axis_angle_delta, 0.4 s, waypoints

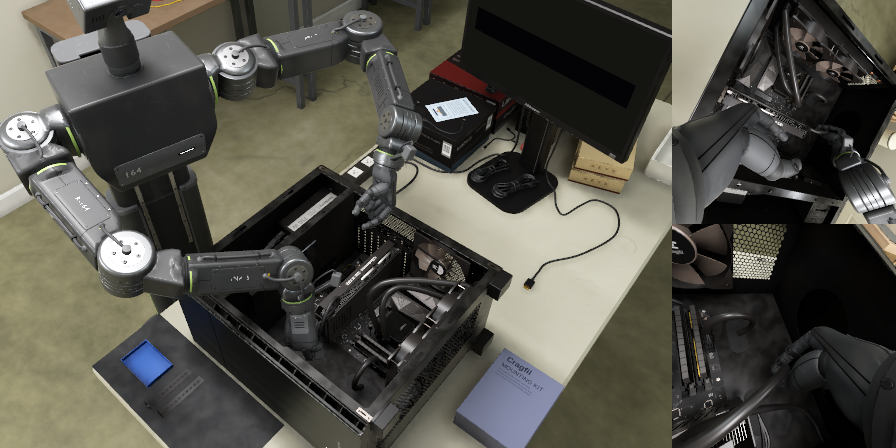R 534 105 127, -12 28 -95, 78 -57 -26, 0, tips 11 31 104, 20 39 104, 5 49 106, -8 37 47, -18 35 42. L 440 286 315, 11 -94 -31, -29 -33 90, 18, tips 13 -18 104, 12 -61 105, 5 -36 62, -8 -34 55, -18 -33 50. Base. Camera 1099 -192 1169, -58 36 -73, 55 83 -2

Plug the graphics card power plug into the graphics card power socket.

right position: -0.6 0.6 4.6; rotation: -0.13 -0.25 0.96 19.9; gripper: 0.0; thumb: 0.3 2.1 -0.9; index: -0.2 -0.5 -0.3; middle: -0.1 -1.2 -0.6; ring: 0.0 -0.1 0.1; little: 0.0 0.0 0.0
left position: 0.0 0.0 0.0; rotation: 0.00 0.42 -0.91 0.7; gripper: 1.9; thumb: 0.0 0.0 0.0; index: 0.0 0.0 0.0; middle: 0.0 0.0 0.0; ring: 0.0 0.0 0.0; little: 0.0 0.0 0.0
base: 0.0 -0.1 -0.1
